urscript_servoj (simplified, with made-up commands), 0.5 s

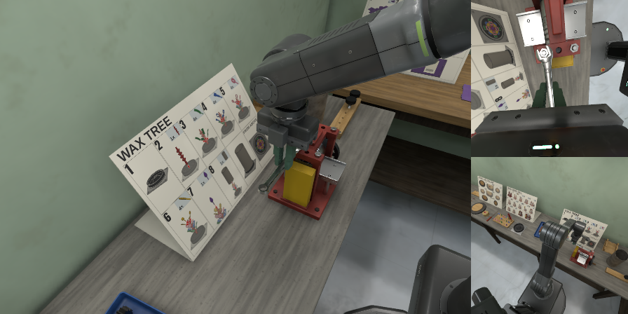R joints 0 28 94 0 58 -86, 496 -64 182, -1 0 -100, -100 6 1, 13. Torso joints 454. Camera 327 355 626, 42 -59 -69, -84 -54 -5
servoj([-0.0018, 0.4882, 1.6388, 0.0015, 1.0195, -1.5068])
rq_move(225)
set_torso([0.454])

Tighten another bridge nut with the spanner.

servoj([0.0081, 0.5379, 1.5638, -0.0059, 1.0357, -1.1193])
rq_move(255)
